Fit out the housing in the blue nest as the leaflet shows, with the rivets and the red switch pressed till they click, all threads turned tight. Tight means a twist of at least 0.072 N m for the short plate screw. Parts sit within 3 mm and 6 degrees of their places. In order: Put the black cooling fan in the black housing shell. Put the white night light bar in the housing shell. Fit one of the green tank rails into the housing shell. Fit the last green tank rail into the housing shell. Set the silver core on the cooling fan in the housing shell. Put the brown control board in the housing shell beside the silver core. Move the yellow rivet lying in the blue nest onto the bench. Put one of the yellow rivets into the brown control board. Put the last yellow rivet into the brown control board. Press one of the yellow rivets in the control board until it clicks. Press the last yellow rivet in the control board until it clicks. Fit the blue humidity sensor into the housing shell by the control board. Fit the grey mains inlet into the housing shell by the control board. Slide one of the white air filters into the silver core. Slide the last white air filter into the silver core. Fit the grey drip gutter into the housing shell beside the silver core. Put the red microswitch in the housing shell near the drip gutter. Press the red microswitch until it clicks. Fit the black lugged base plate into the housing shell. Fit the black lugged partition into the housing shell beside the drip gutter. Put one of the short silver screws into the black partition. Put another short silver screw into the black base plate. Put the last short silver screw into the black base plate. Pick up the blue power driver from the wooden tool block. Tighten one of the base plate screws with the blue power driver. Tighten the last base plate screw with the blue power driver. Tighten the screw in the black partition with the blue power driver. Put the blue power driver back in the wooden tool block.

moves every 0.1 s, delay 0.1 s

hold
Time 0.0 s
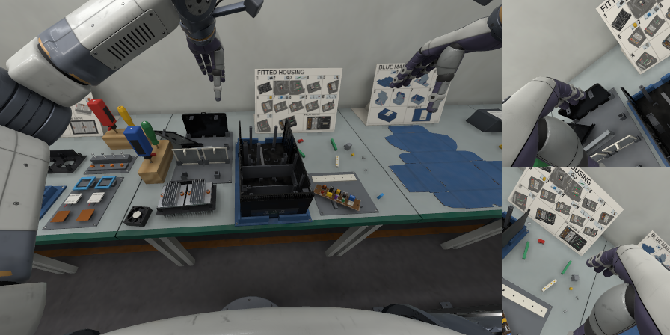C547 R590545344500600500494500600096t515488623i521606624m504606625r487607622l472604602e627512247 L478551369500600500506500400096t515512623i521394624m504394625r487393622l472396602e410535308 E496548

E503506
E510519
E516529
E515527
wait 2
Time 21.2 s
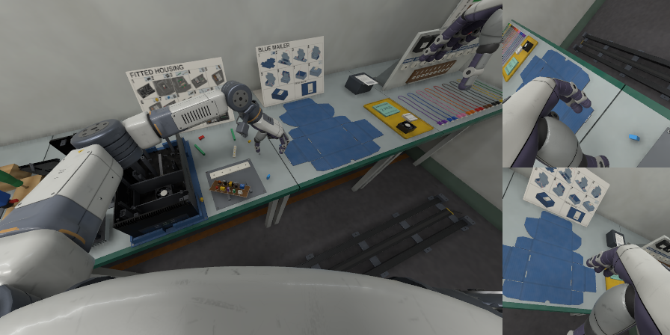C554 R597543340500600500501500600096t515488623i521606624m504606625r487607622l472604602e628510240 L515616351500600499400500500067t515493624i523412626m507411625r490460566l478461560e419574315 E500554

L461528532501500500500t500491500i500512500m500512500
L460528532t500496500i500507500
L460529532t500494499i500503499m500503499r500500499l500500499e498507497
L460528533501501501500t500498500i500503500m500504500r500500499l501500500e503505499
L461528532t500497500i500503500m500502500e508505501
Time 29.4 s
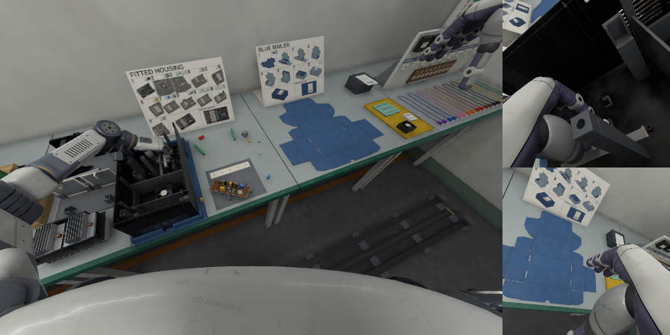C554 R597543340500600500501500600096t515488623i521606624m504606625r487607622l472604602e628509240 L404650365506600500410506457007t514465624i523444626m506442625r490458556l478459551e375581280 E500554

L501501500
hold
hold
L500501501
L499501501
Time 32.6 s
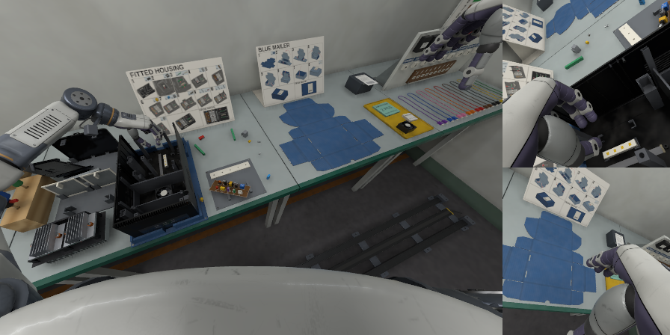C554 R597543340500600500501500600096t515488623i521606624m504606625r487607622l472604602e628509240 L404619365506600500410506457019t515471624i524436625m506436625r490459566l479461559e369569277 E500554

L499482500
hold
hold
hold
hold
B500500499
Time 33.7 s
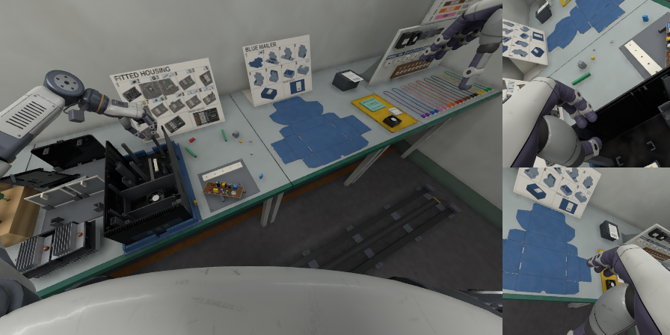C554 R597543340500600500501500600096t515488623i521606624m504606625r487607622l472604602e629509240 L405611365506600500410506457019t515470624i524436625m506436625r490459566l479461560e369567277 E500554

B500500429
B500500429
B500500434
B500500445
B500500459
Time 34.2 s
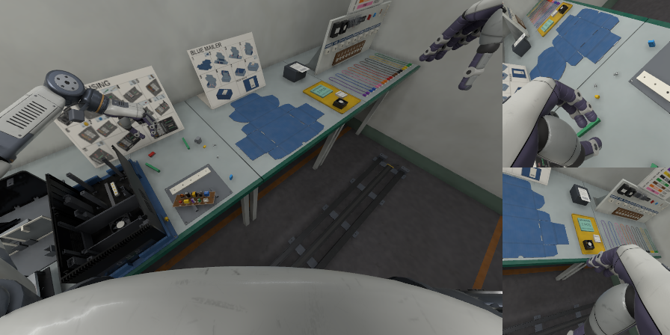C554 R597543340500600500501500600096t515488623i521606624m504606625r487607622l472604602e628510240 L404610365506600500410506457019t515470624i524436625m506436625r490459566l479461560e369567277 E500554

B500500476
hold
hold
hold
hold
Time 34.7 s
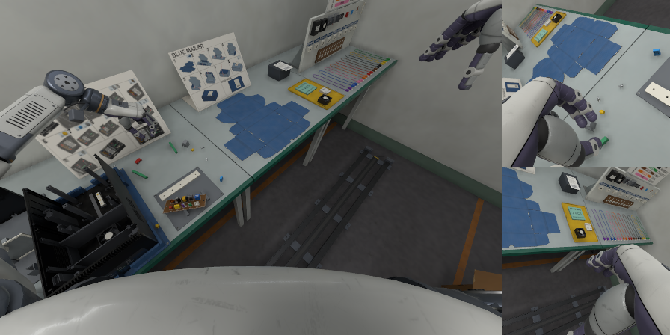C554 R597543340500600500501500600096t515488623i521606624m504606625r487607622l472604602e628510240 L404610365506600500410506457019t515470624i524436625m506436625r490459566l479461560e369567277 E500554

hold
L500509506500498501500t500503500i500496500m500497501
L499519513500497501500
L499531520500495501500i500497500
L499537525500494502500m500499500
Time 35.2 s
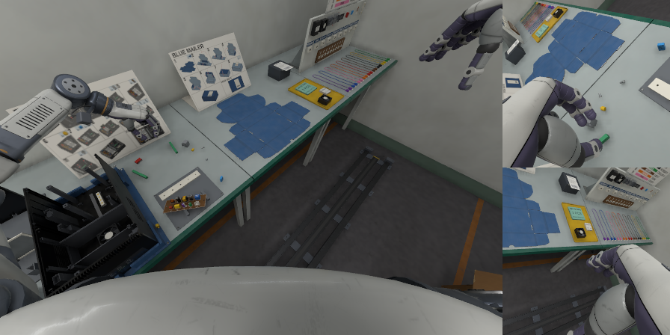C554 R597543340500600500501500600096t515488623i521606624m504606625r487607622l472604602e628509240 L404615368505600500411505454025t515473624i524433625m506434626r490459566l479461560e370568279 E500554

L499542528500493503500
L499544529500492503500
L499542528500492502500
L499539526500493502500
L499531521500495502500
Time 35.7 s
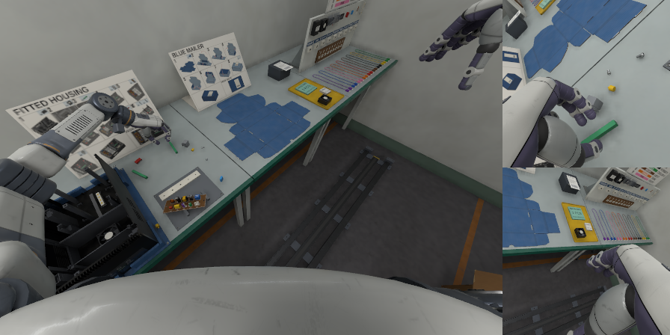C554 R597543340500600500501500600096t515488623i521606624m504606625r487607622l472604602e628509240 L404636382502600500418502443025t515473624i524432625m506433626r490459566l479461560e380576290 E500554

L499522515500496502500
L499511508
L499503503501499501500
hold
hold
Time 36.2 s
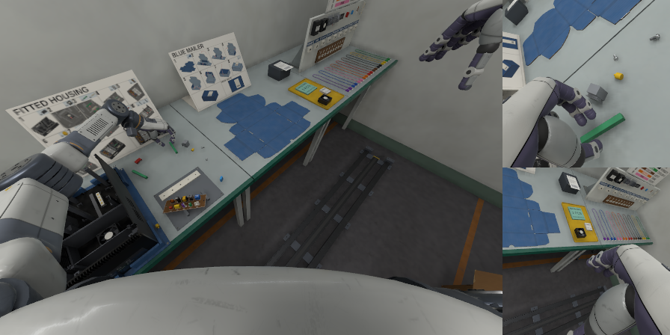C554 R597543340500600500501500600096t515488623i521606624m504606625r487607622l472604602e628509240 L403644387500600500420500440025t515473624i524432625m506433626r490459566l479461560e388580296 E500554

hold
L506509500e501500501
L511516500
L512519500
L507517500500499500500
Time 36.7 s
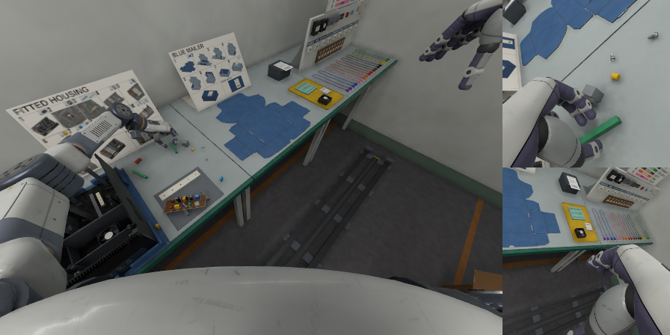C554 R597543340500600500501500600096t515488623i521606624m504606625r487607622l472604602e628509240 L406647387500600500420500440025t515473624i524432625m506433626r490459566l479461560e389580296 E500554

L503516500
L501514500
L500509500
L500503500
hold
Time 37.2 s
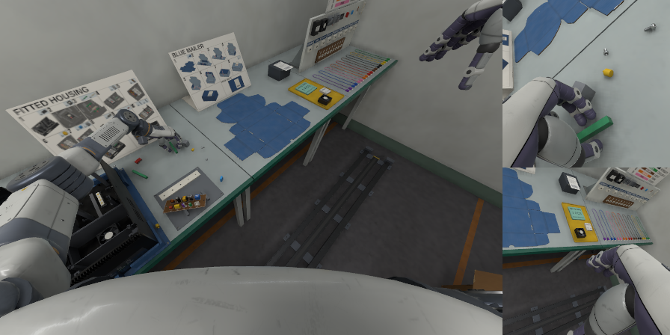C554 R597543340500600500501500600096t515488623i521606624m504606625r487607622l472604602e628509240 L407653387500600500421500439025t516473624i524432625m506433625r490459566l479461560e391584297 E500554

hold
hold
Lt500495500i500505500m500505500
hold
Li500505500m500505500
Lt500494500i500505500m500506500
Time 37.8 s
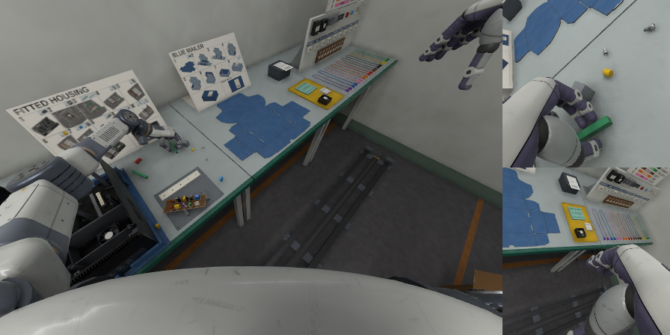C554 R597543340500600500501500600096t515488623i521606624m504606625r487607622l472604602e628509240 L407653387500600500421500439019t515471625i524437625m506437625r490459566l479461560e391584297 E500554

Li500505500m500505500
Lt500494500i500506500m500506500
Lt500493500i500506500m500506500
Lt500493500i500506500m500506500
Lt500495499i500504500m500502499
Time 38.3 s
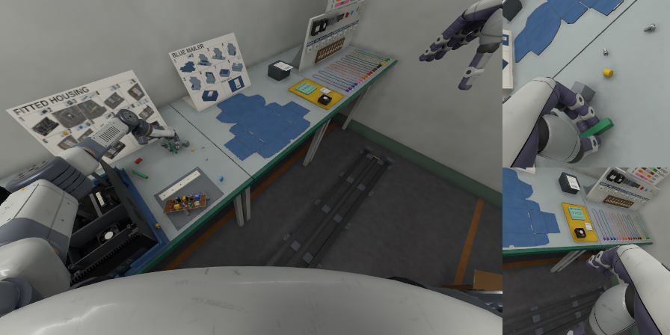C554 R597543340500600500501500600096t515488623i521606624m504606625r487607622l472604602e628509240 L407653387500600500421500439008t515467625i524444626m506444626r490459566l479461560e391584297 E500554

Lt501489496i499503498m500503497r500500499l500499499
Lt501482494i498506497m499506496r500500497l501500498
Lt502478492i498508496m499508496l501500497
L500500500t502480493m499509496r500500497l501500497
L500496500t502480493r500500497
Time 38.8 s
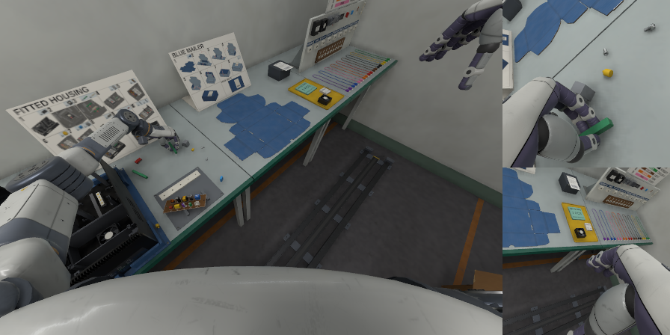C554 R597543340500600500501500600096t515488623i521606624m504606625r487607622l472604602e628509240 L407653387500600500421500439005t515465625i524445625m506445625r490460563l479461557e391584297 E500554

L500490501m499510495r500500497l500500498
L500482501r500500497l500500498
L500477500
L500476499i497509497r500499497l500499498
L500481500
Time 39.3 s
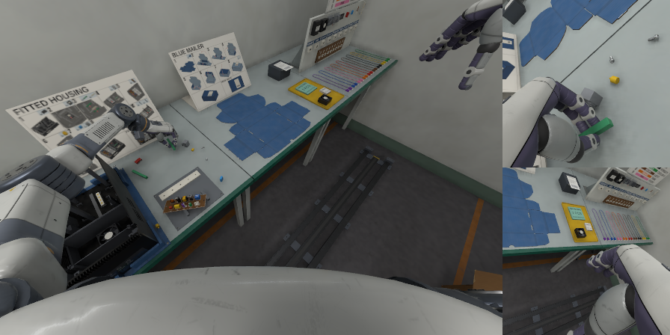C554 R597543340500600500501500600096t515488623i521606624m504606625r487607622l472604602e628509240 L407646387500600500421500439005t515465625i524445625m506445625r490460559l479461554e389581296 E500554

hold
L500498500m500509496r499499498l500499499
hold
hold
Lr500499499l500499499
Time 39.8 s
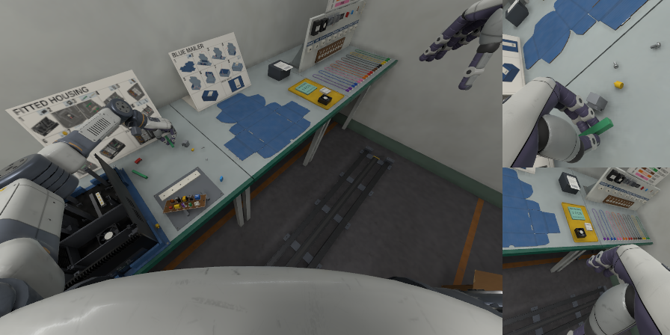C554 R597543340500600500501500600096t515488623i521606624m504606625r487607622l472604602e628509240 L407642387500600500421500439005t515465625i523445626m507445626r490458556l478459552e387579295 E500554

hold
L500493500
L500481500
L500465500
L500453500e489479497
L497446495e484474492
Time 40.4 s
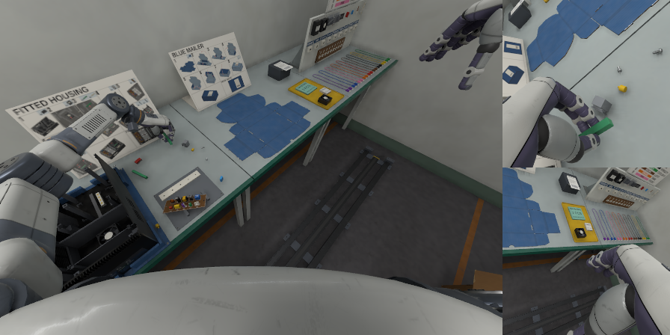C554 R597543340500600500501500600096t515488623i521606624m504606625r487607622l472604602e628509240 L407636387500600500421500439005t515465625i523445626m507445626r490457556l478458551e385577294 E500554

L491446486
L482458474499499500500
L474473462
L468488454499498499500
L466496451
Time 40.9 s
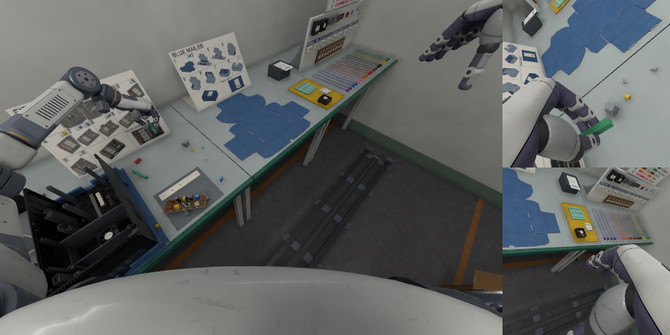C554 R597543340500600500501500600096t515488623i521606624m504606625r487607622l472604602e628510240 L402614380499600500421499438005t515465625i523445626m507445626r490457556l478458551e373567284 E500554

L465500451499498500500
L466501451499498500500
L467501451
L466500450499498499500
L466501451
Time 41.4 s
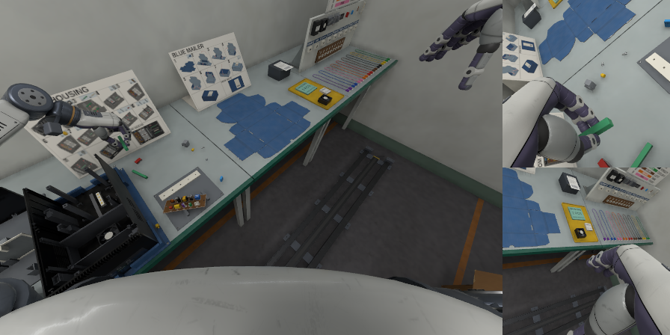C554 R597543340500600500501500600096t515488623i521606624m504606625r487607622l472604602e628510240 L384613353500600499424499435005t515465625i523445626m507445626r490457556l478458551e361562260 E500554

L466502451499498500500
L468510454499498500500
L471522458
L478537468499499499500
L485549480
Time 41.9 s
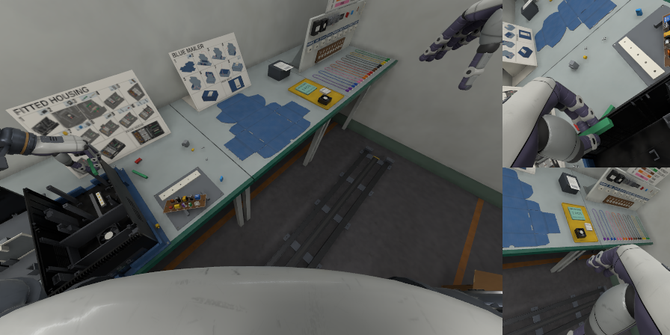C554 R597543340500600500501500600096t515488623i521606624m504606625r487607622l472604602e628510240 L368616330500600498426499433005t515465625i523445626m507445626r490457556l478458551e357551239 E500554

L493556491
L498557497
L500549500
L500538500500500501500
L500523500
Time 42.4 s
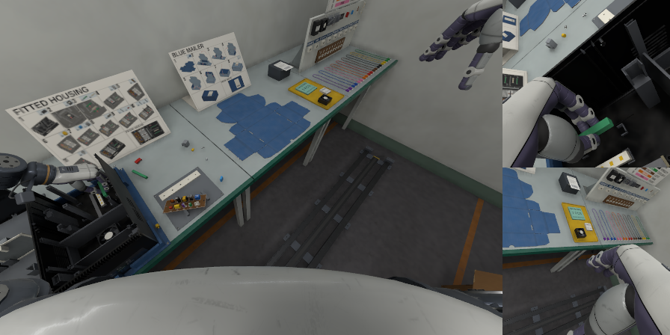C554 R597543340500600500501500600096t515488623i521606624m504606625r487607622l472604602e628509240 L364642324501600497426499433005t515465625i523445626m507445626r490457556l478458551e357555242 E500554

L500511499
L500503500
hold
hold
L501499500502499498500
L501499500504499497500
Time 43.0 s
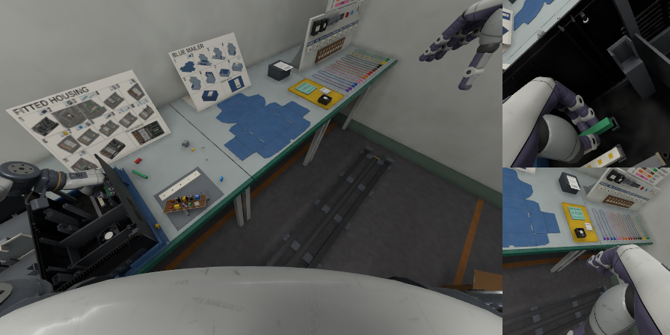C554 R597543340500600500501500600096t515488623i521606624m504606625r487607622l472604602e628509240 L364648324500600498426499433005t515465625i523445626m507445626r490457556l478458551e358558244 E500554

L500502499
L500504499
L500504500
L499503500
L500502500
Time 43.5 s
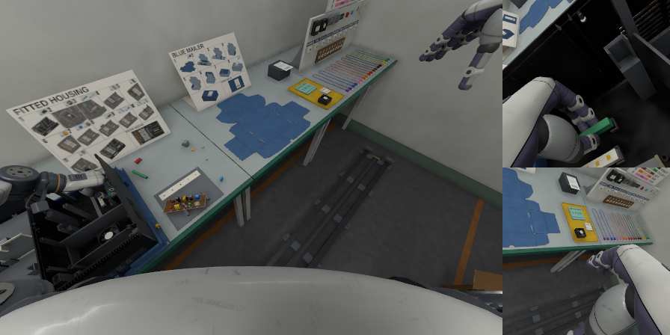C554 R597543340500600500501500600096t515488623i521606624m504606625r487607622l472604602e628509240 L364649324503600501427503432005t515465625i523445626m507445626r490457556l478458551e358558244 E500554

hold
hold
L500501501
hold
L499501501
